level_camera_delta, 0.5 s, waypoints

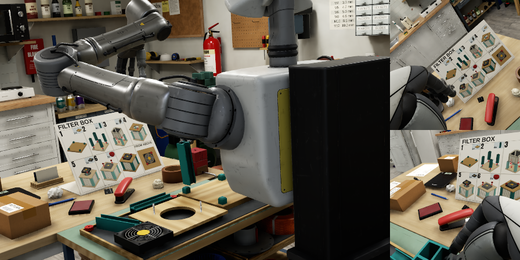R -65 421 1739, -34 72 -60, -83 6 55, 0, tips 17 42 134, 18 56 135, 7 48 68, -11 47 60. L -197 167 1586, 0 100 0, 56 0 -83, 104, tips 9 10 133, 25 -112 135, 6 -113 135, -11 -113 131. Base. Camera 617, -1 21 98, 100 7 0

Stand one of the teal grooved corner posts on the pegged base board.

R500504499498499505500t504531485i506471484m500500500r500499500 L500500500500500500500
